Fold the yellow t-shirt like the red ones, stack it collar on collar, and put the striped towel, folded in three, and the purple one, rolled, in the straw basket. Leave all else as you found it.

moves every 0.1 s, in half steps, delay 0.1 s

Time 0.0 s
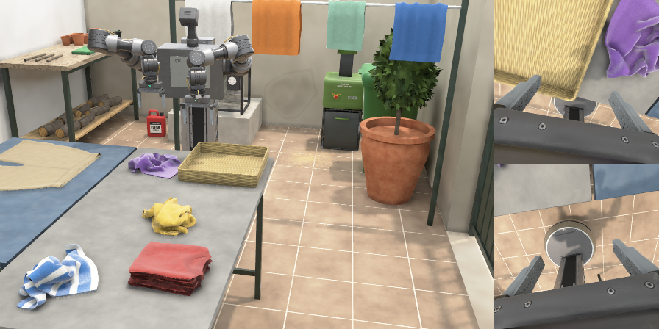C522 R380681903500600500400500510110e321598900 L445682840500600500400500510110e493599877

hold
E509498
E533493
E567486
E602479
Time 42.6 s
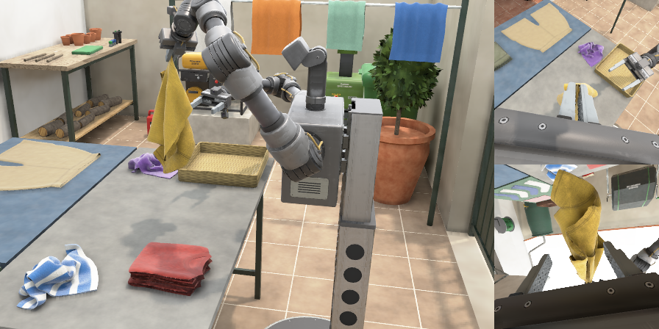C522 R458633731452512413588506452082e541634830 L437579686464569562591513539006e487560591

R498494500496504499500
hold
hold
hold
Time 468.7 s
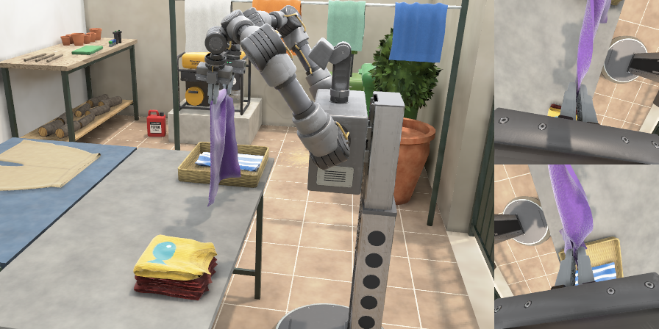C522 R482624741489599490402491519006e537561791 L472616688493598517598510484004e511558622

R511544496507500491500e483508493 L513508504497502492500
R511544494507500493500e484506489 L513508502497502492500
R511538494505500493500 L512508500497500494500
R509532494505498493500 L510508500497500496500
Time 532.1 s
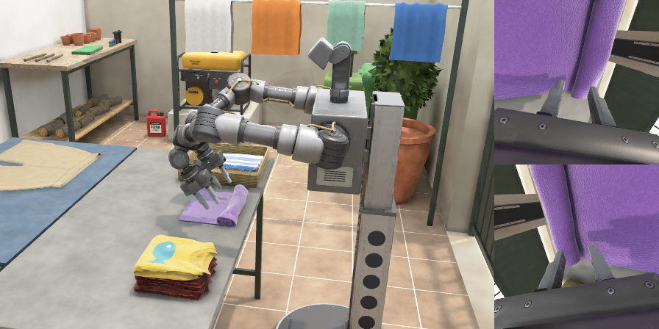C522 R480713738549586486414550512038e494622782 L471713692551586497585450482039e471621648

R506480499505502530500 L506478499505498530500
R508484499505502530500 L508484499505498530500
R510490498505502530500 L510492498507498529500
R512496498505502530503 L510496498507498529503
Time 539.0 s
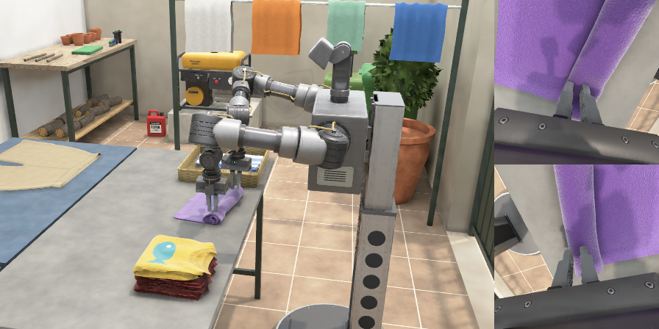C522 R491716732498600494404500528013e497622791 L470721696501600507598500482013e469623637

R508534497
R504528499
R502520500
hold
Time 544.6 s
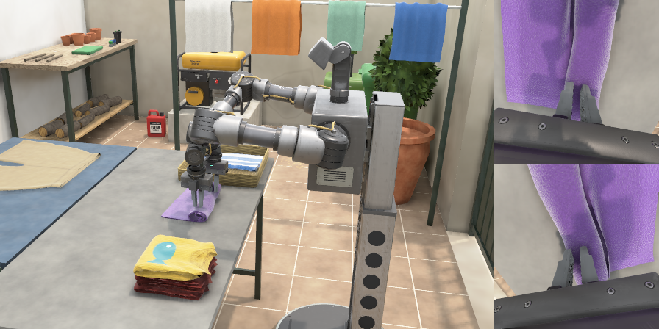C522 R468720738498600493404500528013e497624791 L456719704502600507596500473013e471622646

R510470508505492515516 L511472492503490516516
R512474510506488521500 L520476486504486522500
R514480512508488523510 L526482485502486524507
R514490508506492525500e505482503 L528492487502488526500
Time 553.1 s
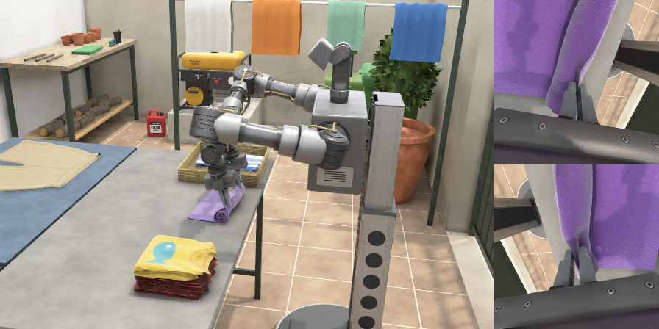C522 R492716737527596489405528514009e498620794 L483716697529596502594471482005e470620641

R474502504495498470504 L476502504495502472500
R470504505495498470500 L472504503493502471500
R471504507497498472500 L468502505495502472500
R470504505498498476500 L468504505496502476500
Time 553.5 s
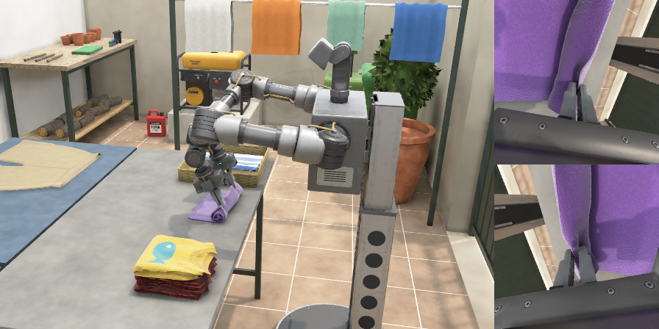C522 R487717738546588486413548512009e495624786 L477717698548588498586452482005e471624650

R472504505496500478500 L470504505496502478500
R472508505497500482500 L474510504495500483500
R472514505498500486500 L472514505496500489500
R476516504500498490500 L474516502498500490500
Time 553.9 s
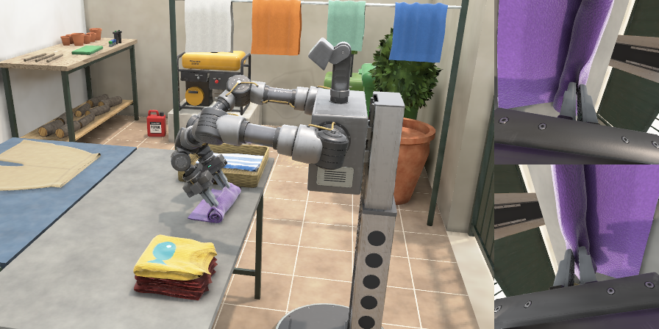C522 R481719739558580484420559510009e492628773 L471719699559581495579441483005e474629664

R478516504499498492500 L478516504499502492500
R484512503 L486512502499502494500
R490508502500500498500 L490508502
hold
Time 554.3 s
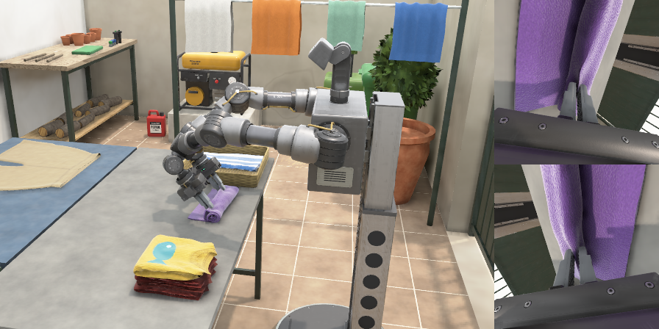C522 R477721740561578484423563509009e491631765 L468721700563578494576438482005e477634672

L500502500
hold
hold
R498500502 L498500500
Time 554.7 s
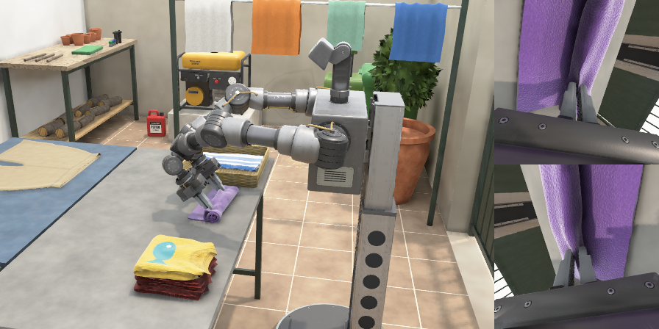C522 R477721740561578484423563509009e491632764 L468721700563578494576438482005e477634672

R496502503500500502500 L496500501
R492502501501500504500 L492502501501500504500
R490502502501500506500 L488502502501500506500
R484502503501500508500 L484502503501498508500
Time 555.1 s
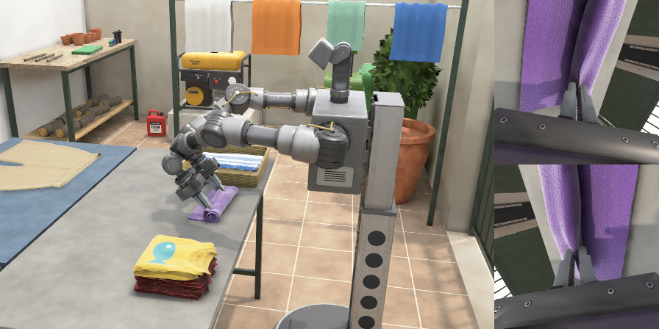C522 R476722740559579484421561510009e491632765 L466721700561579495577439482005e477634672

R483502505502500510500 L482502503502498510500
R481502505502500512500 L480504503502500510500
R480504503502500510500 L480504503501500508500
R480508503501500508500 L480506503501500506500
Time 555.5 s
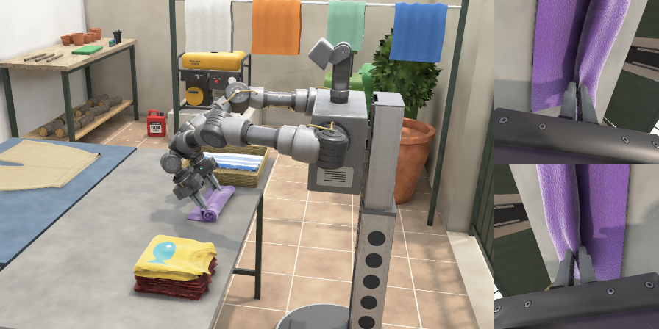C522 R472722741554583485417555510009e491631766 L462722701556583496581444482005e477634672

R482510503501500506500 L480508503501500506500
R484510503501500506500 L484510503501500506500
R486508502501500506500 L486508502501500506500
R488508502 L490506502
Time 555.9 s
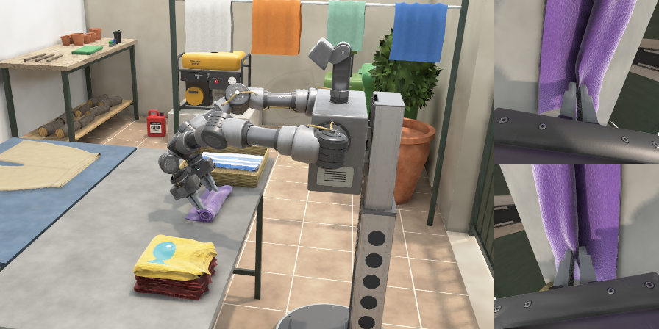C522 R469723741551585485416553511010e491632764 L459724701553585497583447482005e477635673

R492506503501500504500 L492504501
hold
hold
R498506500
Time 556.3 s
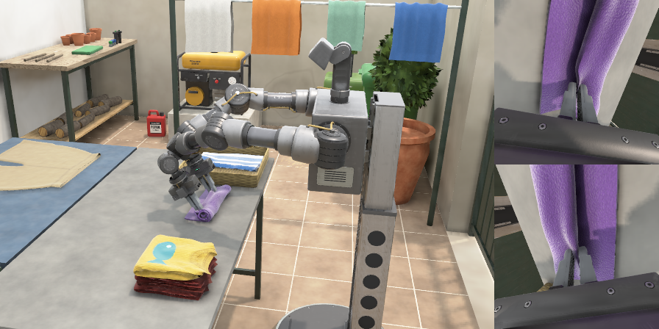C522 R468724741550585485415552511010e491632764 L458724702553585497583448482005e478636674

hold
hold
hold
R498504502500500502510 L498502500500500502510
R498504502500500502503 L500502500500500502506
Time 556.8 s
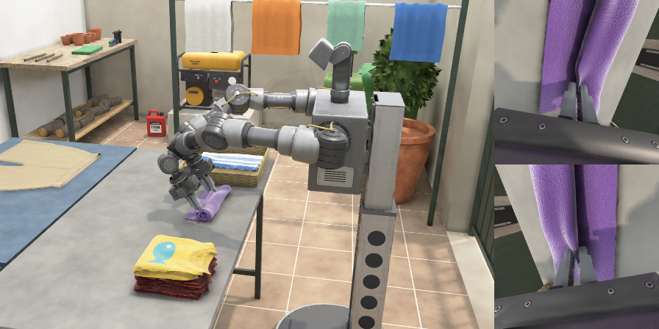C522 R468724742550585485415552511015e491632764 L458724702552585497583448482005e478636673

R498504500 L500500500500500500500
hold
hold
L500500500
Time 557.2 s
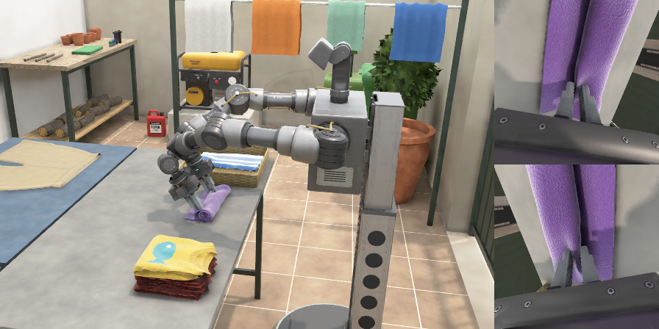C522 R468724742550585485415551511014e491632765 L458724702552585497583448482011e477636673

R500500500500500500508 L500500500500500500511
hold
L500500500
hold
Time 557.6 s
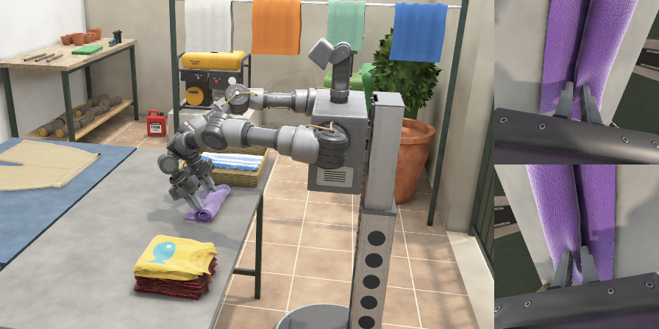C522 R468724742550585485415552511014e491632765 L458724702552585497583448482022e477636673

hold
hold
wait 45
R498496500500500502500 L498496500500500502500
R496490501501500506500 L496490501501500506500
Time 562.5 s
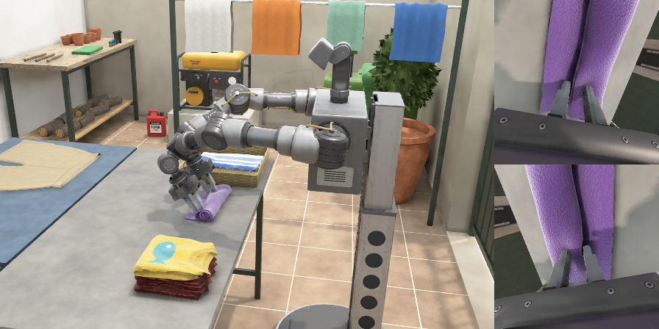C522 R468724742550585485415551511022e491632765 L458724702552585497583448482022e477636673

R496480501502502512500 L496480501502498512500
R498474500503502516504 L498474498501498518504
R500472500506502523500 L502472498502498524500
R504474499507502529507 L506472497503498528504
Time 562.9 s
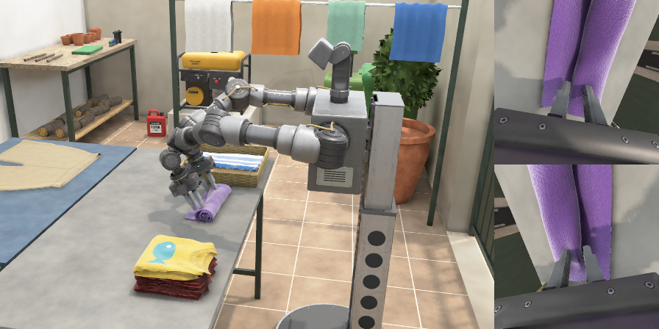C522 R467720742542590487411543513025e492626774 L457720702544590498588457482026e474628664

R508476499507502531500 L512474498503498532500
R510480498507502531504 L514478498504498534504
R511486496505502532500e516472544 L516484497506498534500
R513490496505502532503e517472542 L518490497505500532503
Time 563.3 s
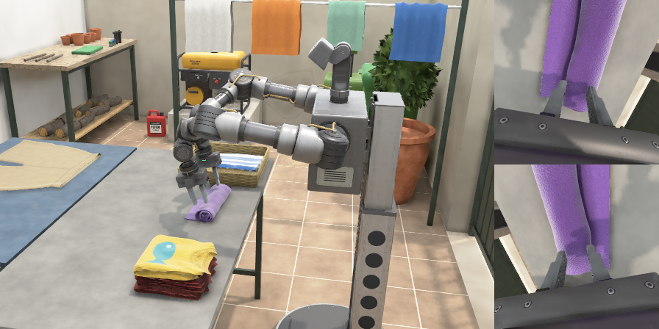C522 R469716742520598492404521516033e496619787 L459715701522598501596479482033e471620648

R518494497505502532500 L522492496505500532500
R520496499505502532504 L524494496505498532504
R522494496505502532500 L524496496505498532500
R524498496505500532500 L526498496505498532500
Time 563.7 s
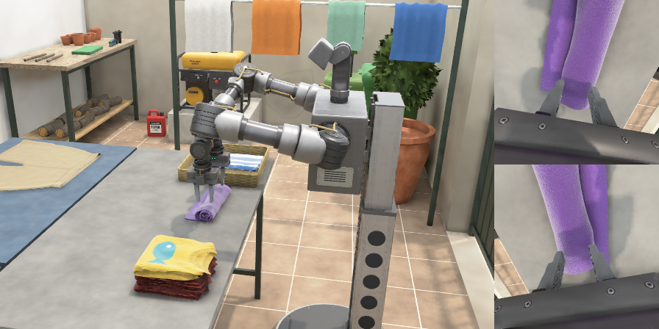C522 R472714741497600495402498518040e499615793 L464714700499600505599502483040e471617642

R524500496505500532500 L526500496505498532500
R524502496505502532500 L526502496505498532500
R524504496505502528500 L524506496505500528500
R522508496504502524503 L522506496504500524503
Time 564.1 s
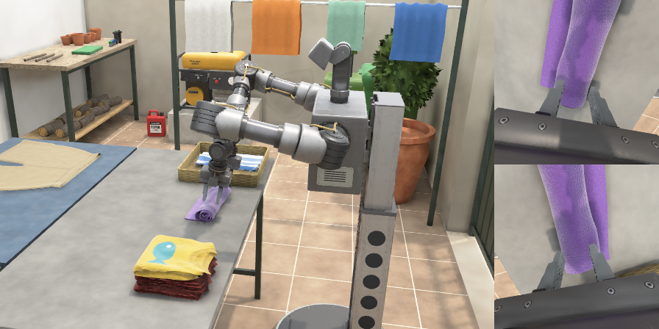C522 R477714740474597499405475518040e498615791 L469714700476597509596525485040e471616643

R514506498503500518500 L514506498503500516500
R508504497502500512500 L510504498502500510500
R504502499 L504502497501498506500
L502502500
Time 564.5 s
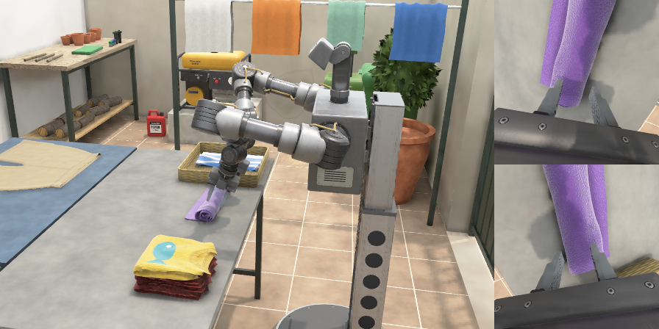C522 R480715739463593501409464518043e497615787 L472715699466593511592536486043e472616647

hold
hold
hold
hold
R500502500 L500502500e500496502
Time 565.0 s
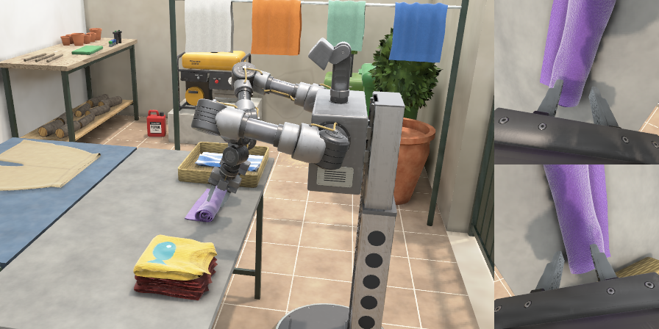C522 R480716739464593501409464518043e497615787 L472715699465593511592536486043e472616647

R498506502 L500506500e501498506
R498514502 L500514500
R498520500 L498522500498502498500
R496526501 L498528498
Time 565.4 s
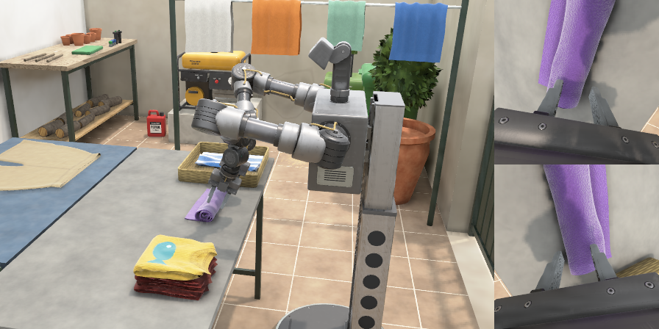C522 R480718740464593501408464518043e496618787 L472718699465593511592536485043e472618648

R494530501e495520497 L498532498
R496530501 L498530500
R498524500 L496524501
R498516500 L498518500
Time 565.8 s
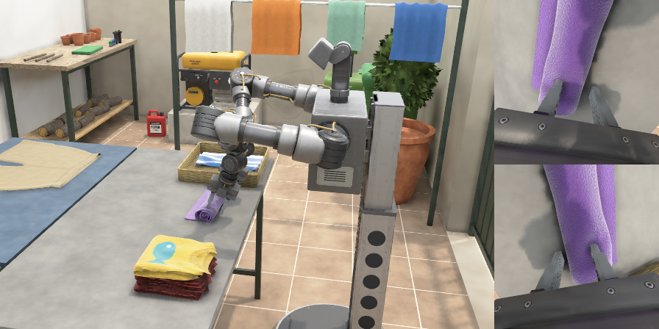C522 R479724740464593501408464518043e495622787 L471724699466593511592535485043e471623649

R498510500 L500512500
L500506500
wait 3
R498504500
hold
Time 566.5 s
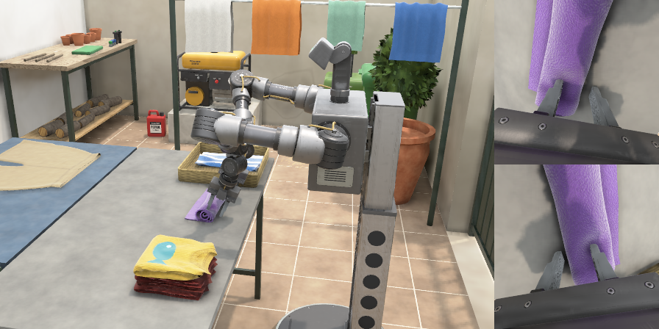C522 R479725740463593501409464518043e495624787 L471725699465593511592536485043e471624649

L498504500
hold
hold
R500502502501500504490 L500504500501500504490
R500504502502500512500 L500506500504498513500
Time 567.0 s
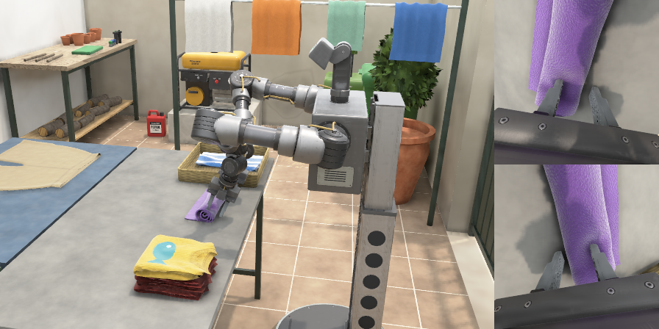C522 R478725740463593502409463518043e495624787 L471725699465593511592536485043e471624649

R500506500503502520483 L500506500505498519480
R500504500504502522500 L502506500504498522500
R500504500503502520490 L502506498503498518490
R500508500502500512490 L502508500502500512490
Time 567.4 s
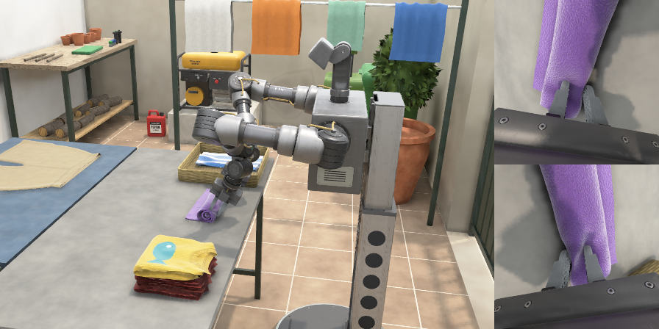C522 R478726740451587504415451518017e493626780 L471726699452587513586549488019e472626656

R502508500501500506492 L500508500501500506492
L500506500500500502492
L500504500500500500494
hold
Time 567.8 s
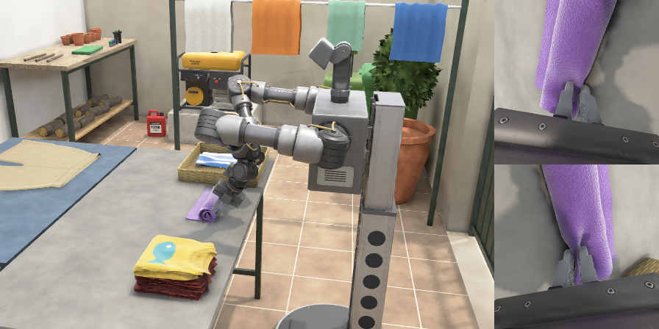C522 R479726740447585504417447518012e493627777 L471726699448584514584553488011e472627658

hold
R500500500 L502504500499500496500
R504498499500500498500 L504502499
R510494496499500494490 L510498498499500494500
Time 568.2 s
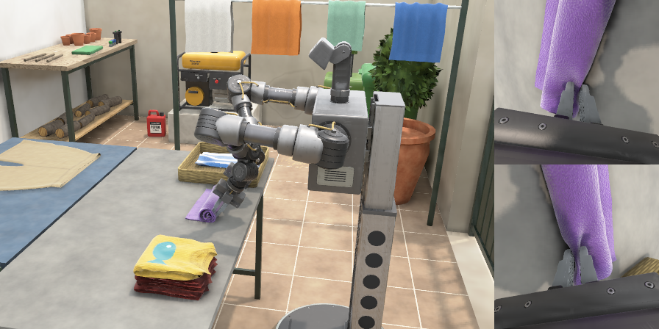C522 R479726740447585504417447518011e493626777 L472726699449585514584553488011e472627658

R517490495497500492500 L516494497499500492500
R526488496496500489500 L526492496498500486500
R534490494495498483497 L532490495497502482492
R534490494497498480500 L534490494496502478500
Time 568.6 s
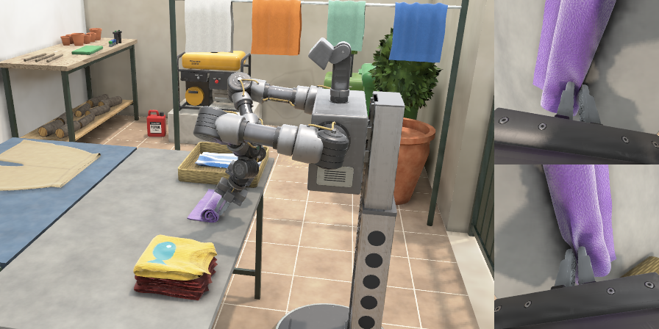C522 R484724739454589502413455518007e494624780 L476724698456589513588546487010e472625656

R532492495497498480500 L531492493496500478500
R524492496496500476500 L523492494496500476504
R516492499496500474500 L518490497496502474500
R510490500495498472500 L512490498495502472500
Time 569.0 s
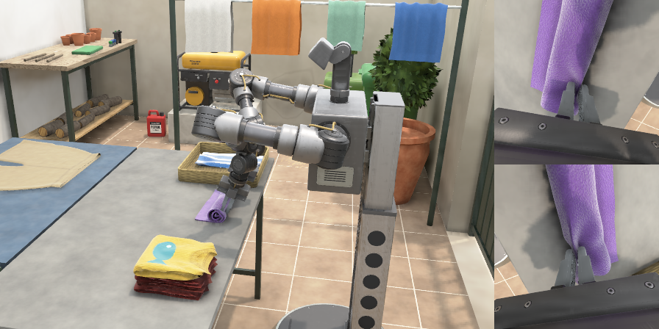C522 R489722738469595499407469519007e495621786 L481722697472595511594530486009e471622649

R508490499495498472500 L508490499495502472500
R506488499495498472500 L504490497495502472500
R504490499495498472500 L502490500495502472500
R500490500495498470500e509490519 L500490500495502472500e498492478
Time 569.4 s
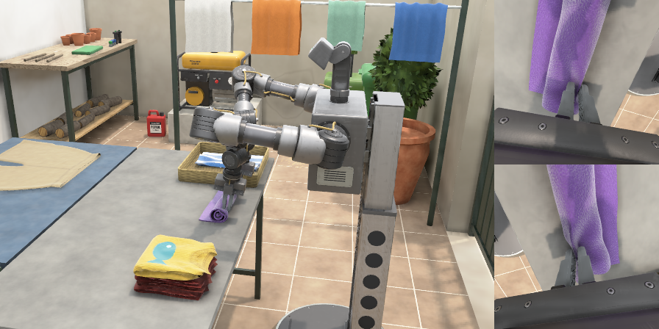C522 R490720737488599496402489518006e498619793 L483720697491599508598510483009e470621642

R496490501495498470500 L498490500495502470500
R494490501495498472500 L494490501495502470500
R494490501495498472500 L492492501495502472500
R490492502495498472500 L490494500495502472500
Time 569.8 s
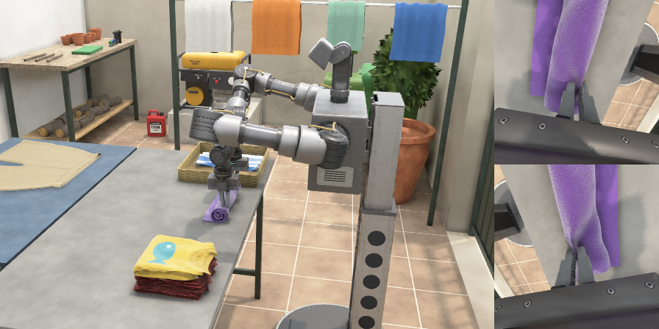C522 R489718738508599492402509517006e499619795 L482718698511599505598490482008e470621640

R488494502495498472500 L490494500495502472500
R488498502495498470500 L488496500495502472500
R487500504495498470507 L486500502493502473500
R481502505495498472500 L480502503493502473500
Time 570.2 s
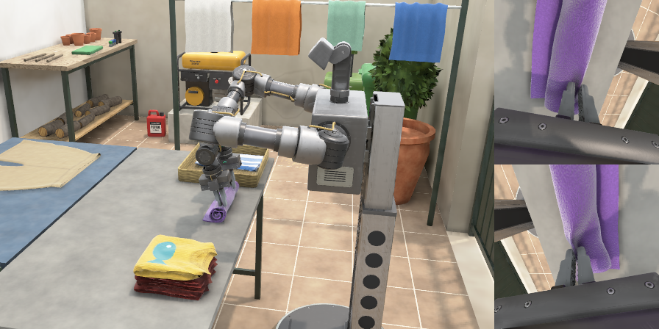C522 R487717738528595488406530515007e497621792 L479717698531595501593470481008e470623642

R477502506495498472500 L476502504493502473500
R472502505497498472500 L472502503495502472500
R470502505498498474500 L470504503496502474500
R470504505497498480500 L470504505497500480500
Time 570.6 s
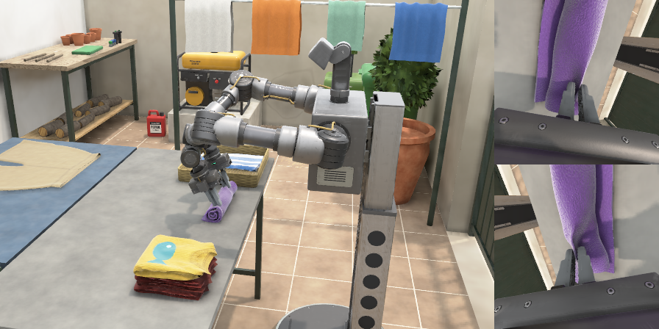C522 R481717739547587486413548512007e494624782 L474718699549587497585451482008e471627653

R472506505498498486500 L472506505498500486500
R473510507498500490500 L472510505498500490500
R474514504499500494500 L472514505497502494500
R474518504501500496500 L474518504497502496500
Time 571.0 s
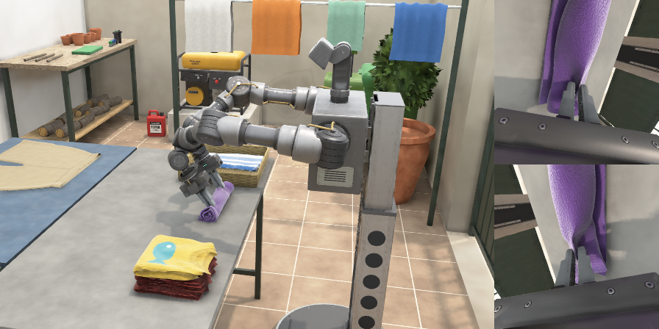C522 R475719740554583484418556511007e492628771 L468719700557582496581444482008e475631666

R477516506501498496500 L478518504499500496500
R484512503 L484514503500500498500
R490508502 L490510500
R496506503500500500500
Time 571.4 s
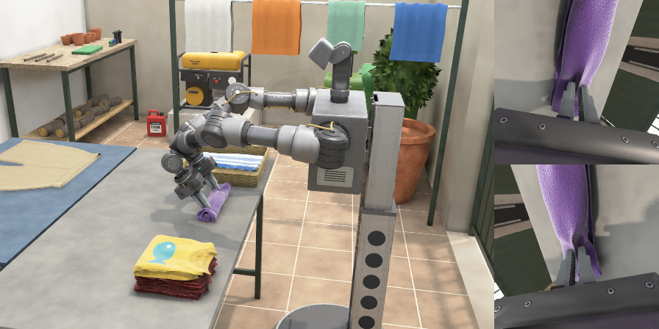C522 R472721740556582485419557510007e491631763 L464721700558581495579442482008e477634673

R498504502 L498506500
hold
hold
hold
R500500500500500500517 L500504498500500500516
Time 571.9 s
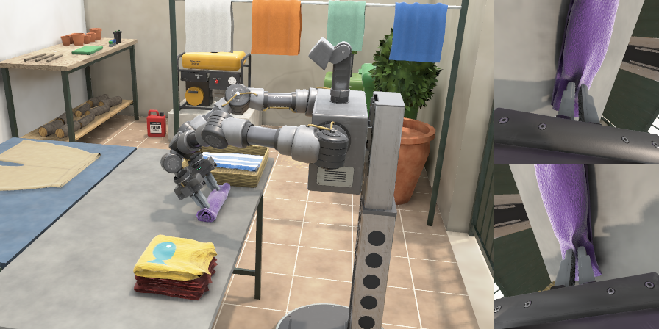C522 R472722741556581485419558510007e491632763 L464721701558581495579442482008e478635673

hold
R498502500
L500504500
R500500500500500502500 L500502500498500502500
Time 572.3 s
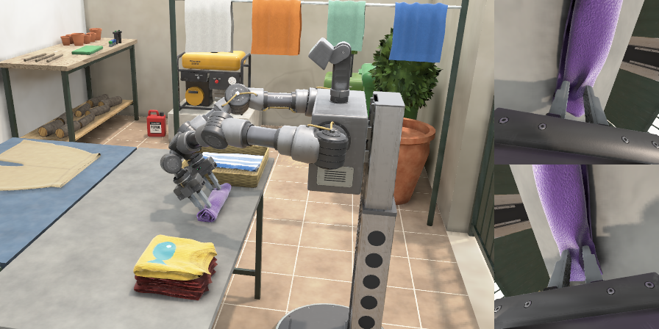C522 R471722741556581484419558510024e491632763 L464722701559581495579442482024e477635673

R500496500501500504500 L500498500501500504500
R498492502501500506505 L498494500501500506505
R496488501501500508500 L496490499502498510500
R494482501502502514511 L494484499503498516516
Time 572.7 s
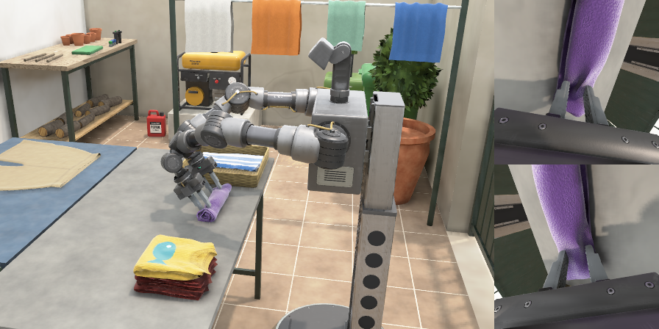C522 R471721741553583485417555511029e491629766 L464721701556583496581444482024e476633670

R496480501503502520500 L498480500503500520500
R500478502506502523512 L500478502502500524513
R504478501506500523500 L502480502502498526500
R504482501506500523513 L504482501504498524512
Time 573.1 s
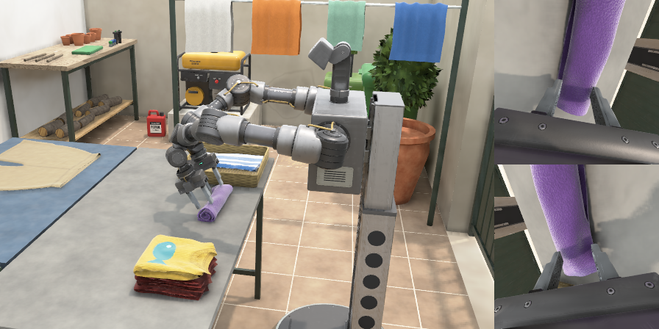C522 R471717741541590487411543513052e493623778 L463717701543590498589457482053e472626658

R504486501504502526500 L504486501504498524500
R506492501504502526511 L506492501502498524511
R508496501504502524500 L508496501502500524500
R508498501504502524512e511484527 L508498501504500526512
